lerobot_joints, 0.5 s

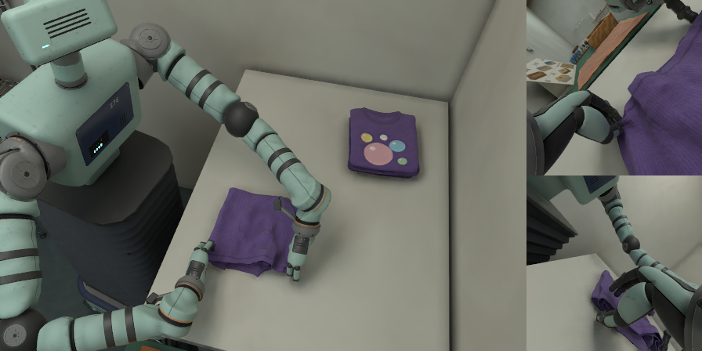R joints 43 56 -45 97 -65 68 77, 421 -112 30, -9 56 -83, -14 81 56, 38, tips 13 14 104, 18 64 105, 3 64 105. L joints 76 11 -39 40 97 -76 -27, 623 -34 11, 0 -1 -100, -24 97 -1, 1, tips 14 -36 102, 18 -49 104, 3 -49 104. Torso joints 223. Base. Camera 774 -514 1018, -27 55 -79, 90 44 0
{"right_j1.pos": 42.6, "right_j2.pos": 56.0, "right_j3.pos": -45.3, "right_j4.pos": 96.8, "right_j5.pos": -64.6, "right_j6.pos": 68.4, "right_j7.pos": 76.5, "right_grip.pos": 47, "right_thumb_x.pos": 12.8, "right_thumb_y.pos": 13.8, "right_thumb_z.pos": 104.5, "right_index_x.pos": 17.7, "right_index_y.pos": 64.0, "right_index_z.pos": 105.2, "right_middle_x.pos": 3.3, "right_middle_y.pos": 64.5, "right_middle_z.pos": 105.4, "left_j1.pos": 75.7, "left_j2.pos": 11.2, "left_j3.pos": -38.6, "left_j4.pos": 39.7, "left_j5.pos": 96.9, "left_j6.pos": -76.3, "left_j7.pos": -27.3, "left_grip.pos": 1, "left_thumb_x.pos": 13.9, "left_thumb_y.pos": -35.6, "left_thumb_z.pos": 101.6, "left_index_x.pos": 17.5, "left_index_y.pos": -49.4, "left_index_z.pos": 104.5, "left_middle_x.pos": 3.3, "left_middle_y.pos": -49.2, "left_middle_z.pos": 103.6, "t1.pos": 222.7, "forward.pos": 0.0, "left.pos": 0.0, "turn_left.pos": 0.0}

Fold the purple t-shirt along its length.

{"right_j1.pos": 42.5, "right_j2.pos": 55.8, "right_j3.pos": -45.3, "right_j4.pos": 96.6, "right_j5.pos": -64.5, "right_j6.pos": 68.5, "right_j7.pos": 76.4, "right_grip.pos": 46, "right_thumb_x.pos": 12.7, "right_thumb_y.pos": 14.1, "right_thumb_z.pos": 104.5, "right_index_x.pos": 17.7, "right_index_y.pos": 64.0, "right_index_z.pos": 105.1, "right_middle_x.pos": 3.3, "right_middle_y.pos": 63.4, "right_middle_z.pos": 105.4, "left_j1.pos": 75.4, "left_j2.pos": 11.3, "left_j3.pos": -38.7, "left_j4.pos": 39.6, "left_j5.pos": 96.7, "left_j6.pos": -76.3, "left_j7.pos": -27.5, "left_grip.pos": 0, "left_thumb_x.pos": 14.0, "left_thumb_y.pos": -43.7, "left_thumb_z.pos": 98.8, "left_index_x.pos": 17.5, "left_index_y.pos": -40.4, "left_index_z.pos": 101.5, "left_middle_x.pos": 3.4, "left_middle_y.pos": -47.1, "left_middle_z.pos": 102.8, "t1.pos": 222.3, "forward.pos": -0.1, "left.pos": 0.0, "turn_left.pos": 0.0}
